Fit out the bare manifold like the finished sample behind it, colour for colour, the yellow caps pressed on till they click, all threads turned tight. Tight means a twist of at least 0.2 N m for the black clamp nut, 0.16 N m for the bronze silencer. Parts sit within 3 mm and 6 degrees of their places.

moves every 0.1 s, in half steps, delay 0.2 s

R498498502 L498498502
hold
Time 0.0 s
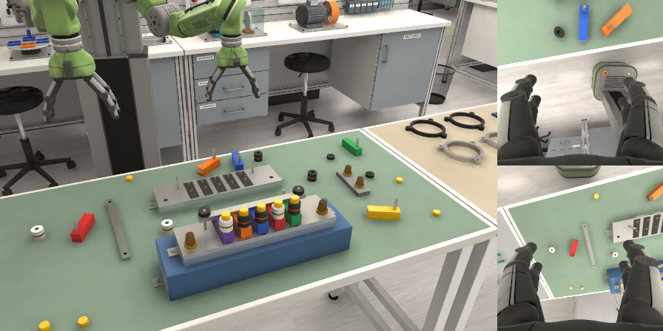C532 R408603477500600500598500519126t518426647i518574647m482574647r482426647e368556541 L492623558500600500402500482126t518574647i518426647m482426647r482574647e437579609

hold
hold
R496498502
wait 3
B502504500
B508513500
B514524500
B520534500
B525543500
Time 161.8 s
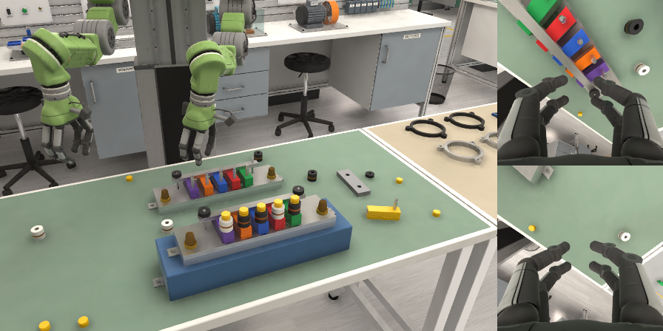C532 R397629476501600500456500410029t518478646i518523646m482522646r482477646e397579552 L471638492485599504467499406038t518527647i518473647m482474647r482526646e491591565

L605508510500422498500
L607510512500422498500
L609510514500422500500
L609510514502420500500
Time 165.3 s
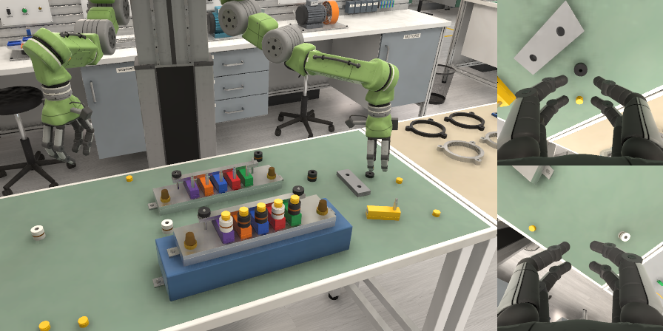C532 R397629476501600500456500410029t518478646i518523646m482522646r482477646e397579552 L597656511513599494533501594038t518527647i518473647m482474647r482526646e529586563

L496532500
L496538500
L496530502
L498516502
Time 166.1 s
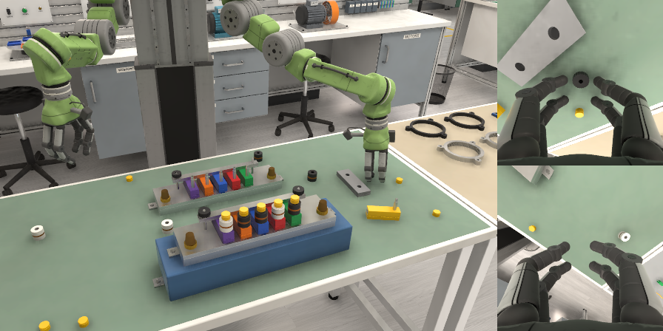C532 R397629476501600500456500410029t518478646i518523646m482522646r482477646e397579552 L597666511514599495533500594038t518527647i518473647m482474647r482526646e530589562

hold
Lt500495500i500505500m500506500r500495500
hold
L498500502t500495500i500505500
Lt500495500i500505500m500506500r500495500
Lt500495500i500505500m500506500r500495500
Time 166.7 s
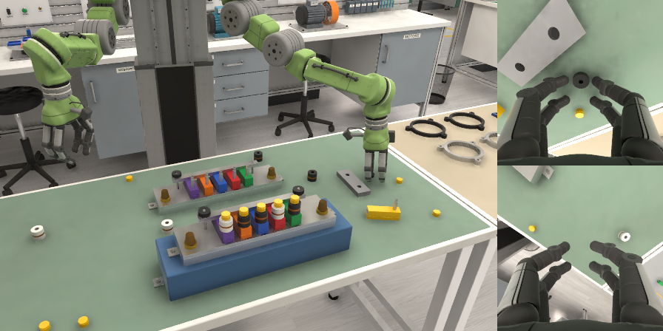C532 R397629476501600500456500410029t518478646i518523646m482522646r482477646e397579552 L597666511514599495533500594032t518524647i518476647m482477647r482523646e530589562

Lt500495500i500505500m500506500
Lt500495500i500505500m500506500r500495500
Lt501500500i500501500m500506500r500495500
Lm500506500
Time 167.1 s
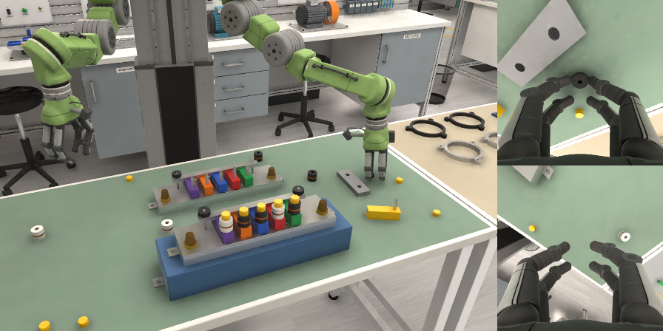C532 R397629476501600500456500410029t518478646i518523646m482522646r482477646e397579552 L597666511514599495533500594023t518519647i518480647m482484647r482518646e530589562

Li500500499m500506499r500495500
Lm500506499r500495500
Lm500506500r500495500
Lr500495500
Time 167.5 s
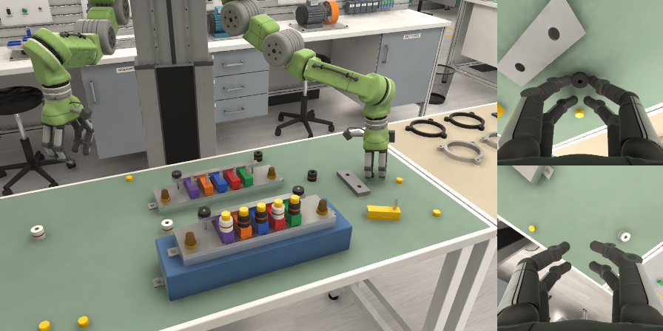C532 R397629476501600500456500410029t518478646i518523646m482522646r482477646e397579552 L597666511514599495533500594024t519519647i518480647m482489647r482514646e530589562

Lr500495500
Li500499500r500495500
Lt500493498i500509498m500510495r500491496
Lt500487495i500518494m500519490r500483491
Lt500482493i500525490m500526485r500477486
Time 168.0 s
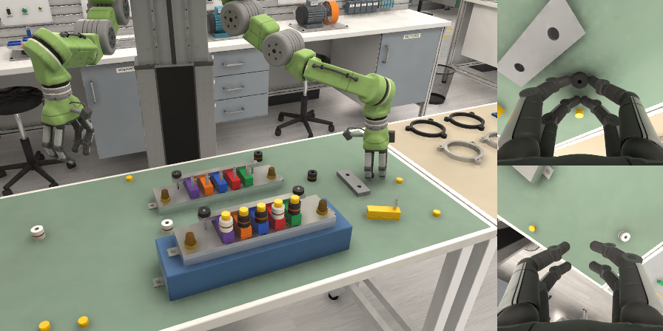C532 R397629476501600500456500410029t518478646i518523646m482522646r482477646e397579552 L597666511514599495533500594024t519519647i518479646m482494648r482508647e530589562

L498490502
L498476502500498500500i500524490r500477487
L480462501500486500500
L446458500500462500500t500489496i500517494m500518491r500484492e461504513
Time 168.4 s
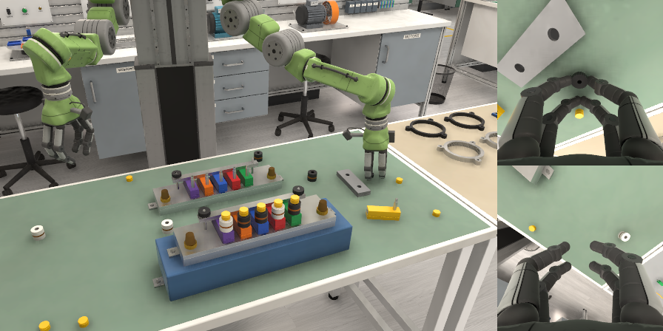C532 R397629476501600500456500410029t518478646i518523646m482522646r482477646e397579552 L597666511514599495533500594019t519516646i518481646m482496646r482506646e529589562

L416462502500444500500t500490496i500514495m500516492r500486493
L402468503500434500500t500488496i500517494m500518491r500484492
L396474502500428500500t500486495i500519493m500520489r500481490
L392478502500426500500t500485493i500522491m500523487r500479488
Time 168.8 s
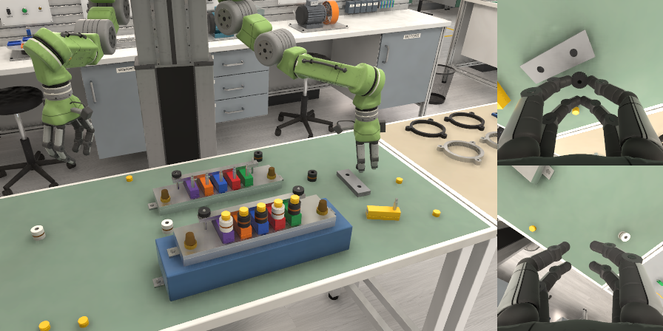C532 R397629476500600500456500410029t518478646i518523646m482522646r482477646e397579552 L587658511515599499509500600020t519516646i518481646m482496647r482507646e522589565

L392478502500426502500t500483492i500524489m500525485r500477486
L390476502500426502500i500524490r500477487
L390476502500426502500
L388478500500426502500e469484514
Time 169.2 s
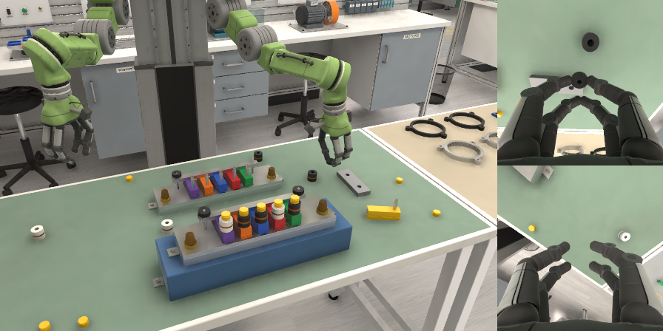C532 R397629476501600500456500410029t518478646i518523646m482522646r482477646e397579552 L567653512515599506462500593019t519516646i518481646m482496647r482507646e510587570

L386478498500426502500e473498512
L386476498500428502500e475502512
L387476496500428502500e479500510
L387478496500426502500e480498507
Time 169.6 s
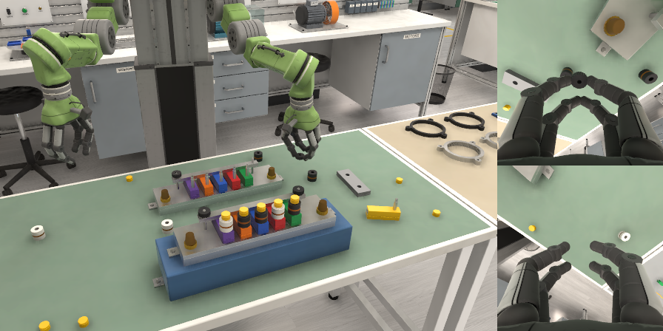C532 R397629476501600500456500410029t518478646i518523646m482522646r482477646e397579552 L543648512510599512419501559019t519516646i518481646m482496646r482506646e502584574

L393480496500430502500e484500505
L407482495500440502500e488500503
L434494497500458504500e492502501
L466508500500480504500
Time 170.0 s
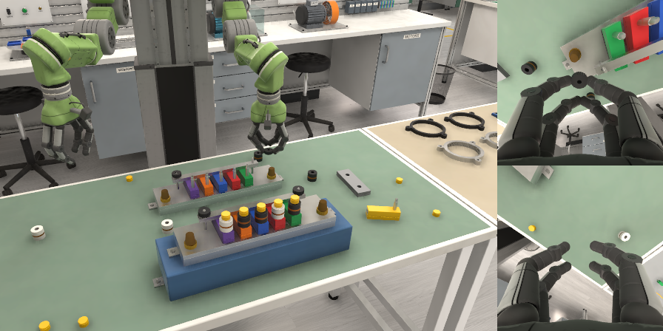C532 R397629476501600500456500410029t518478646i518523646m482522646r482477646e397579552 L518643511503599515400501509019t519516646i518481646m482496646r482506646e497584577

L490514501500492502500t499487494i500521491m500521488r500480489
Lt499492497i500514495m500514493r500487494
L500502500t500493498i500511497m500512495r500490496
Lm500512494r500490495
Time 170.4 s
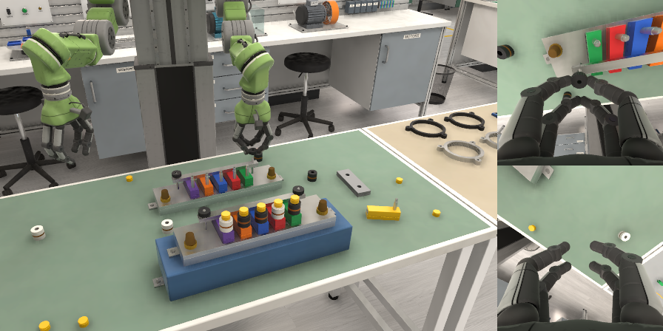C532 R397629476501600500456500410029t518478646i518523646m482522646r482477646e397579552 L506643511498599515401500484019t519516646i518481646m482496646r482506646e496585577

hold
Lt500492497
L500500502
hold
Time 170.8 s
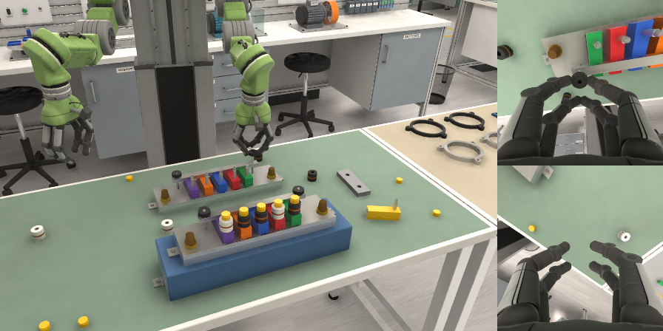C532 R397629476501600500456500410029t518478646i518523646m482522646r482477646e397579552 L506644510497599515401500483020t519517647i518481646m482496647r482507646e496585577

hold
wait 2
L500500504
L502500504
hold
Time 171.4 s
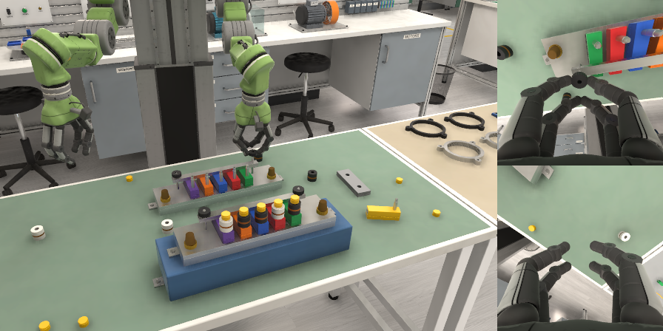C532 R397629476501600500456500410029t518478646i518523646m482522646r482477646e397579552 L506644510497599515401500483020t519517647i518480646m482496647r482508646e496585577

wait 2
L498500502
L496502504500502500500
L496506504
L498506502
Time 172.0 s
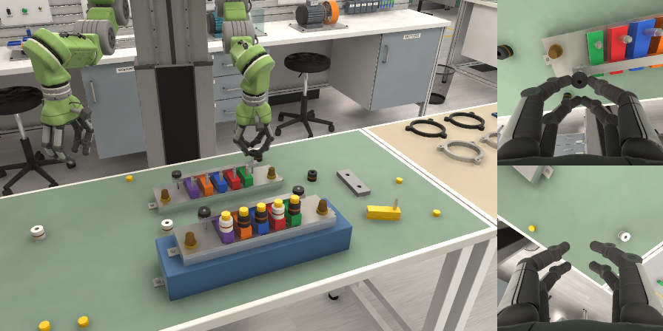C532 R397629476501600500456500410029t518478646i518523646m482522646r482477646e397579552 L507644511497599515401500483020t519517647i518480646m482496647r482508646e496585577

L500506502
L500508502
L500512502
L500514502
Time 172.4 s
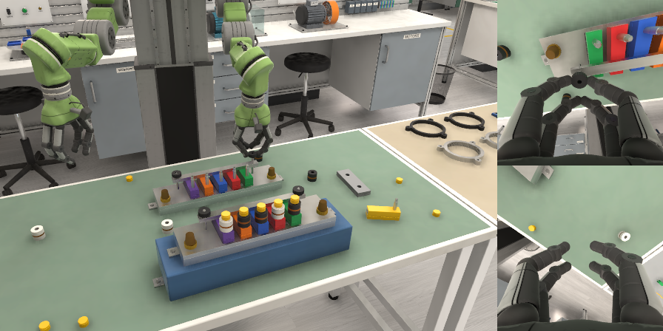C532 R397629476501600500456500410029t518478646i518523646m482522646r482477646e397579552 L506645511498599515401500484020t519517647i518480646m482496647r482508646e496586578

L500512502
L500508502
hold
L500500502i499512496
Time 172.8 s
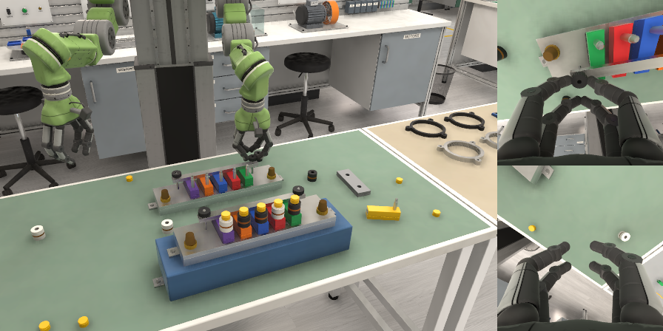C532 R397629476501600500456500410029t518478646i518523646m482522646r482477646e397579552 L506648511497599515401500484020t519517647i518481646m482496647r482508646e496587578

Li499512496
Li499512496
Li499512496
hold
R502500502500498500500t500496500i500503500m500504500r500497500
R506500502500484500500i500504500r500496500
R512500501500466500500
R520502499500448502500 Li499512496
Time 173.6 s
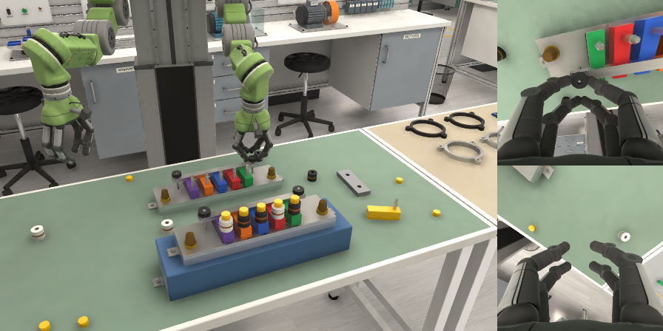C532 R397629476501600500456500410030t518477646i518523646m482523646r482477646e397579552 L506649511497599515401500484020t518517647i518481646m482496647r482508646e496587578

R526504498500434502500 Li499512496
R532504498500422502500 Li499512496
R536504497498416502500 Li499512496
R540504497498414502500 Li499512496
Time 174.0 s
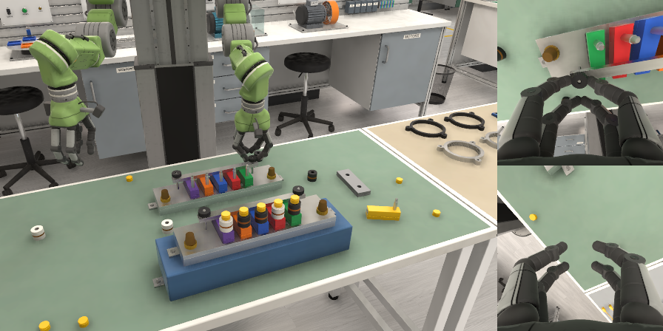C532 R401630475500600500492500400037t518474646i518527646m482526646r482473646e398581551 L506649511497599515401500484020t518517647i518481646m482496647r482508646e496587578

R542504499498414504500 Li499512496
R544504501498414502500 Li498512496
R546506501498414502500 Li498512496
R546506503498414502500 Li498512496
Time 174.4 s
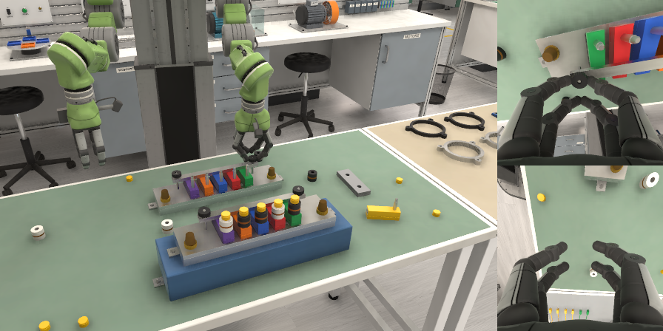C532 R410631474497600498553500415037t518474646i518527646m482526646r482473646e400584550 L506649511498599515401500484020t518517647i518481646m482496647r482508646e496587578

R546504505498412500500 Li498512496
R549504508496412498500 Li498512496
R549504508496412498500 Li498511496
R547504511498414500500 Li498511496
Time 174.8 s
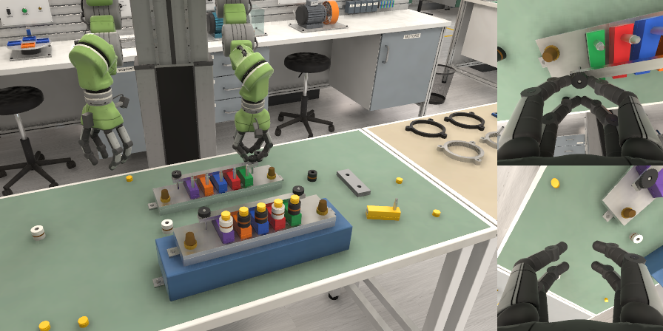C532 R420633474498600496594500466037t518474646i518527646m482526646r482473646e403588550 L506649511497599515401500484020t518517647i518481646m482496647r482508646e496587578

R547504513498414500500 Li498511496
R547506515496412498500 Li498511496
R545506517496414496500 L500500502i498511496
R543504519498414498500 Li498511496
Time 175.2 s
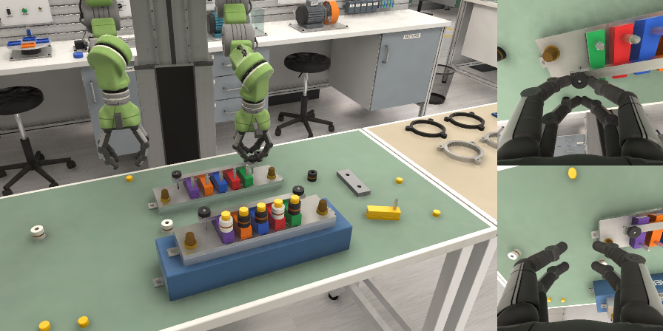C532 R431634476502600494595500531037t518474646i518527646m482526646r482473646e405591551 L506649511497599515401500484020t518517647i518481646m482496647r482508646e496587578

R543504519498414498500 Li498511496
R542506521500414496500 Li498511496
R540504521500414496500 Li498511496
R538504521500412496500 Li498511496
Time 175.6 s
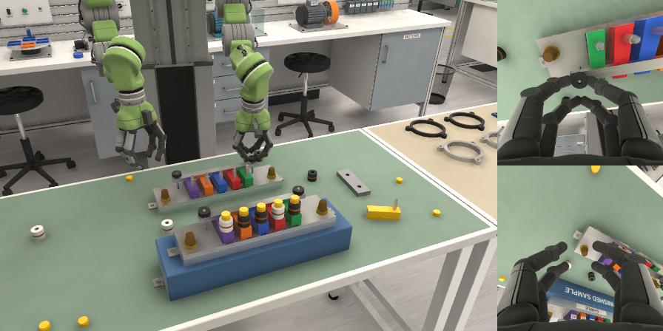C532 R441635480507600495556500583037t518474646i518527646m482526646r482473646e407594551 L506649511497599515401500484020t518517647i518481646m482496647r482508646e496587578

R536506521500412496500 Li498511496
R534506522500414496500 Li498511496
R532504522500414496500 Li498511496
R530504520500414498500 Li498511496
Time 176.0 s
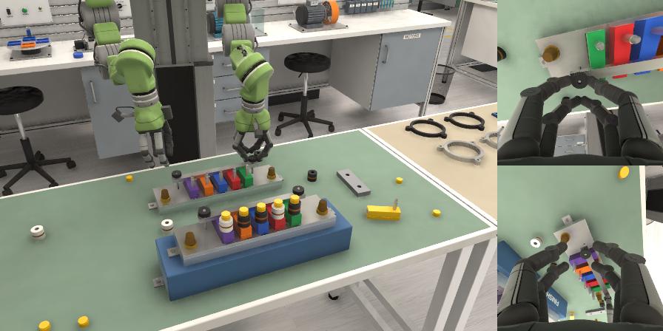C532 R449636484512599501493500600037t518474646i518527646m482526646r482473646e409595550 L506649511497599515401500484020t518517647i518481646m482496647r482508646e496587578

R527504518502416498500 Li498511496
R523506516502426498500 Li498511496
R519506513502438498500 Li498511496
R511512509502462498500 Li498512496m500513493r500487494
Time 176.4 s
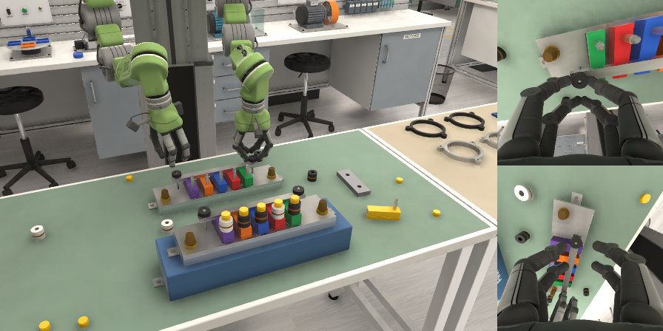C532 R456638489510599509434500575037t518474646i518527646m482526646r482473646e412596547 L506649511497599515401500484020t518517647i518481646m482496647r482508646e496588578

R502516504500486498500 Lt500489496i498515495m500515492r500485493
R498512502 Lt500491496i497512496m500513493r500487494
R500504502 Lt500489496i497514495m500515492r500485493
R500500502 Lt500492497i497511497m500511495r500489495
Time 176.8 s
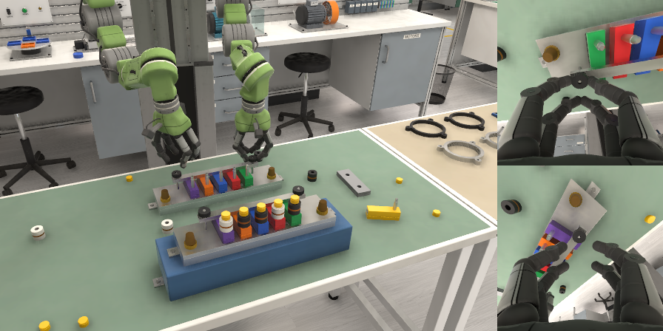C532 R459641490508599513414500552037t518474646i518527646m482526646r482473646e414597546 L506649511497599515401500484020t518517647i518481646m482497646r482508646e496587578

Li497511496
Li497511496
Li497511496
Li497511496
Li497511497
R498502502 Li497511497
R500508502 Li497511496
R500516500500498502500 Li497511496
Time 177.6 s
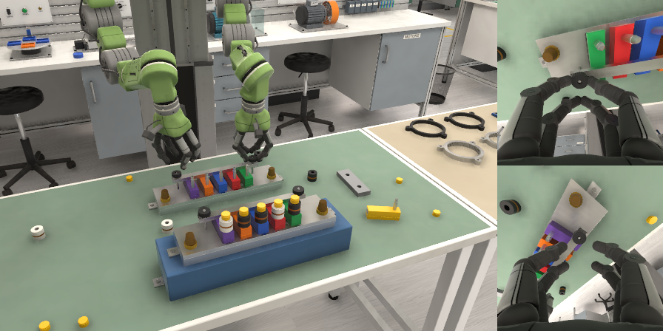C532 R459641490508599513415500552037t518474646i518527646m482526646r482473646e414597546 L506649511497599515401500484020t518517646i518481646m482496647r482508646e496587578

R500526500 Li497511496
R500530502 Li497511496
R500524502 Li497511496
R500516502 Lt500490497i497513496m500514493r500486494
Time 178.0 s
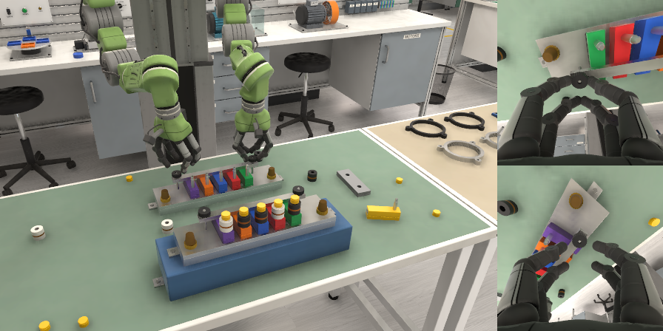C532 R459644490507599513414500551037t518474646i518527646m482526646r482473646e414598546 L506649511497599515401500484020t518517646i518481646m482496647r482508646e496587578

Lt500492497i497511496m500512494r500489495
Li497511496
Li497511496
Li497511496
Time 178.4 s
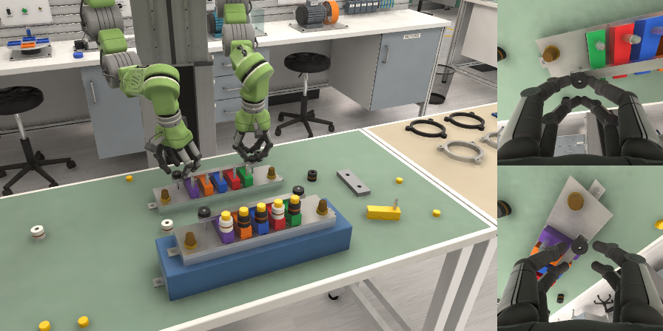C532 R459649490507599513414499551037t518474646i518527646m482526646r482473646e414600546 L506649511497599515401500484020t518517647i518481646m482496647r482507646e496587578

Rt500502500i500498500m500498500r500502500 Li497510497
Rt500504500i500496500m500496500r500505500 Li497510497m500511495
Rm500496500 Lt500493498i496509497r500490496
Rt500504500i500496500m500496500r500505500 Li496509497m500510495
Rt500504500i500496500m500496500r500505500 Li496509497
Rt500504500i500496500m500496500r500505500 Li496509498
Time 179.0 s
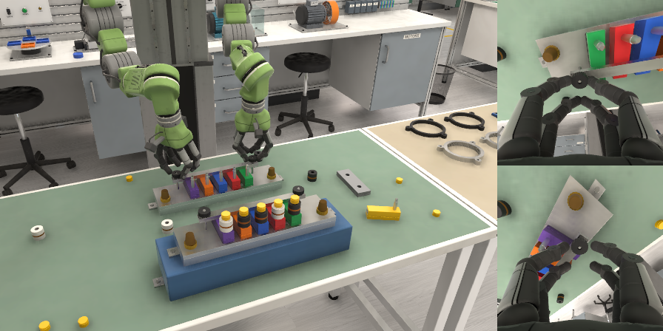C532 R459649490507599513414499551031t518477646i518524646m482523646r482477646e414600547 L506649511497599515401500484020t518517646i518481646m482496647r482508646e496587578

Rt500504500i500496500m500496500r500505500 Li496508498
Rt500499500i500496500m500496500r500505500 Li496508497r500491496
Ri500501500m500496500r500505500 Lt500492497i496511496m500512494r500489495
Ri500501500m500496500r500505500 Lt500490496i496513495m500514493r500487494
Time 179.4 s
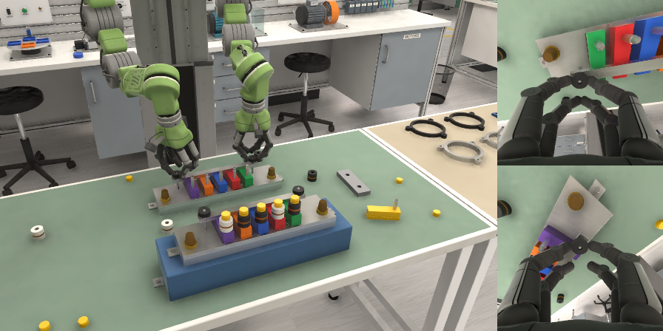C532 R459649490507599513414500551023t518481647i518520646m482518646r482483646e414600547 L506649511497599515401500484021t518517647i518481646m482496647r482508646e496587578

Rm500496500r500505500 Lt500493497i496508497m500510495r500491496
Rm500496500r500505500 Li496508498
Rm500496500r500505500 Li496508498m500509496
Rm500496500r500505500 Li496509498
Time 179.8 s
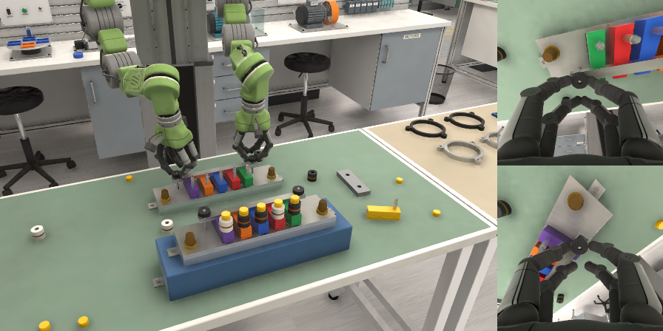C532 R459649490507599513414499551026t518479646i518520647m482515646r482488647e414600547 L506649511497599515401500484020t518517646i518481646m482496646r482508646e496588578

Rm500496500r500505500 Lt501494498i496509497
Rm500496500r500504500 Li496509497
Rm500496500 Li496509497
Rm500495500 Li496508497
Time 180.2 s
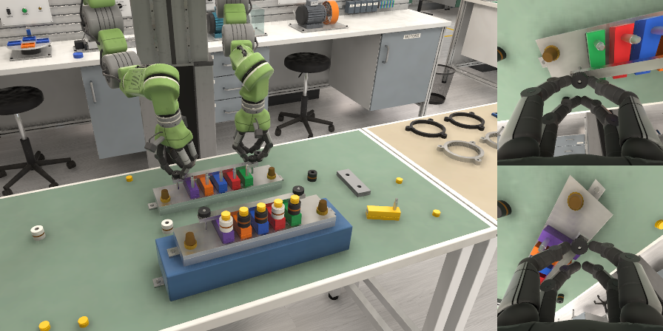C532 R459649490507599513414499551026t518479646i518521647m482510646r482493647e414600547 L506649511497599515401500484020t519517646i518481646m482496647r482508646e496587578

Rt500502499i500496499m500496498r500505498 Li496508497
Rt500508498i500488496m500489495r500513494 Li496508497
Rt500504500i500495500m500496499r500502499 Li496508498
Rt500501500i500497499m500495498r500505498 Li496508498
Rt500506498i500490497m500488495r500512494 Li496508498
Rt500511495i500482492m500481490r500520489 Li496509497
R500500500500504500500t500512495i500481492m500480489r500521489 L500500502498502500500i496509497
R502500500500522498500t500513495i500481492m500479489r500521489 L502500502498520500500i496509497
R504498498498542498500 L504500502500540498500i496509497
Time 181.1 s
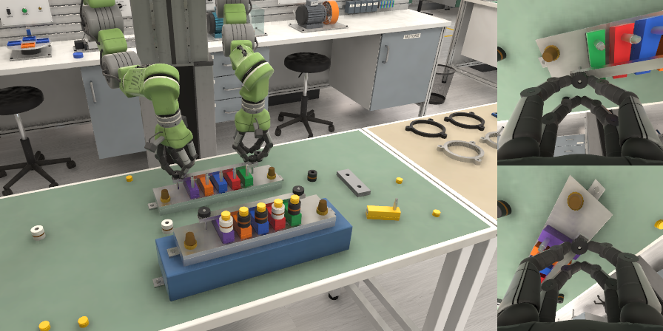C532 R459649490507599513414499551021t518481646i518518646m482507646r482496646e414600547 L506649511497599515401500484021t519517646i518481646m482496647r482508646e496588578

R506498496498564500500t500512496 L508500501500562498500i496509497
R506498494500582500500 L510500501500580500500i496509497
R505498490500596500500 L512500499500594500500t499492497i496511497m500512494r500489495
R503500488500606500500 L512500495500604498500t499491497i497513496m500514493r500487494
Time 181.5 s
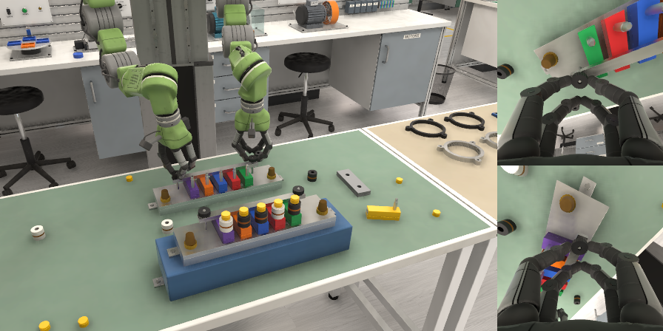C532 R460649490511599510433500575020t518482646i518517646m482506646r482496646e413600548 L507649511502599514401500513021t519517646i518481646m482496647r482508646e496589578

R501498488500610500500 L510500493500608498500t499489496i497515495m500515492r500485493
R497498486500610500500 L507500491502608500500t500488496i497516494m500517491r500483492
R495500488500608500500 L505500490502606500500t500487495i497519493m500519490r500481491
R491500489500608500500 L503500490500608500500t500487495i497520492m500520489r500480490
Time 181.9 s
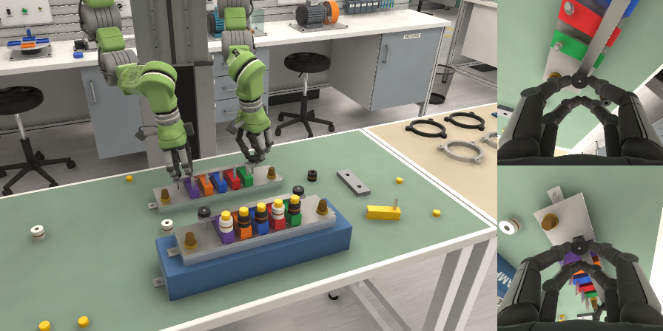C532 R461649487515599499505500600020t518482646i518517646m482506646r482496646e411600551 L510649510512599509437501577020t519517646i518481646m482497646r482508646e495594581

R489498491500610500500 L501500488500608500500i497520492
R487498493500610500500 L499500488500608498500i497520492
R486500495500610500500 L495500490500608498500i497520492
R484500497500610500500 L493500490500608500500i497520492
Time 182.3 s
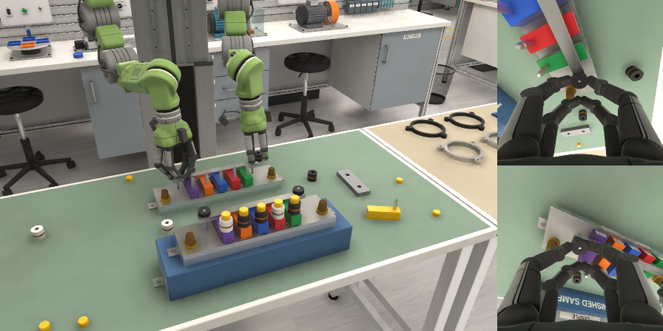C532 R460649484511599490569500572020t518482646i518518646m482506646r482496646e411599553 L512649507515599499502500600019t519516646i518481646m482497646r482507646e495598583

R484498501500610500500 L491500493500608500500i497520492
R484498505500610500500 L490500495500608500500i497520492
R484500507500610500500 L488500497500610498500i497520492
R487500509500610500500 L486500499500610498500i497520492
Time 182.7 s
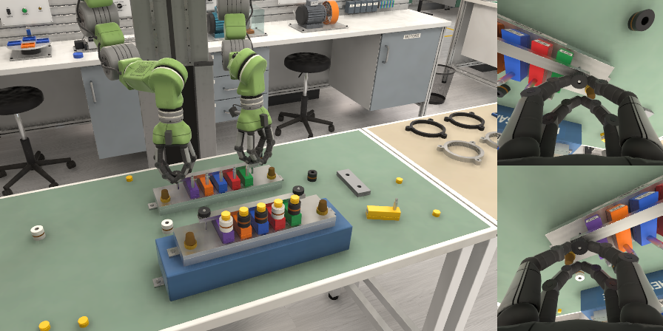C532 R457649482500599486600500497019t518482646i518518646m482506646r482496646e412596553 L510649504510599489574500567019t519516646i518481646m482497646r482507646e495602586

R489498513500610500500 L486500501502608500500i497520492
R491498515500610500500 L486500505502608500500i497520492
R493500515500608500500 L487500509500608500500i497520492
R497498516500608500500 L489500511500608500500i497520492
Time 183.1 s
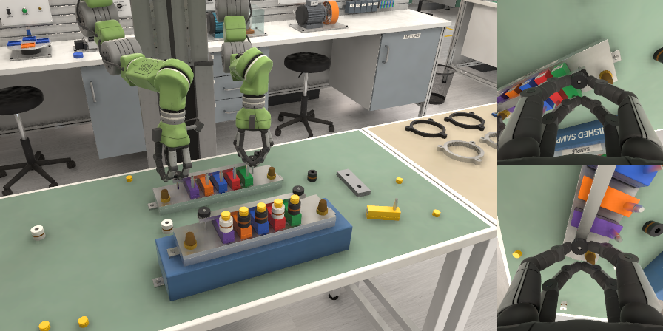C532 R454649484489599490565500424019t518482646i518518646m482506646r482496646e414591551 L507649502499599485600500492019t519516646i518480646m482497646r482507646e495603586

R499498516500610500500 L491500513500608500500i497520492
R503500516500610500500 L493500515500608500500i497520492
R505498516500610500500 L495500516500608498500i497520492
R507498514500606500500 L497500514502602498500i497520492
